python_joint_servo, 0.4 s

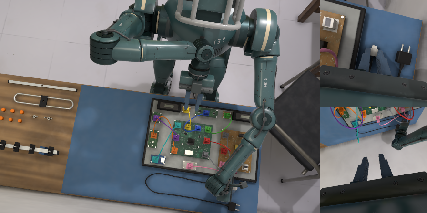R joints 134 15 -90 125 -92 91 111, 358 -2 338, 72 0 -69, 1 100 0, 26. L joints 80 10 -98 40 65 -92 -58, 613 239 20, 0 50 -86, 100 -1 -1, 17. Torso joints 317. Base. Camera 603 -85 1420, -21 -2 -98, -14 99 1
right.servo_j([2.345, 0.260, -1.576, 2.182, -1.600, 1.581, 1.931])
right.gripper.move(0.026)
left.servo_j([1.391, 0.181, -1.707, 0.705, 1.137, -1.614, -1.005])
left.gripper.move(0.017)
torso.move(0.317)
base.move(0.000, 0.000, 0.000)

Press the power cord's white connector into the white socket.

left.servo_j([1.457, 0.235, -1.662, 0.820, 1.127, -1.701, -0.793])
left.gripper.move(0.000)
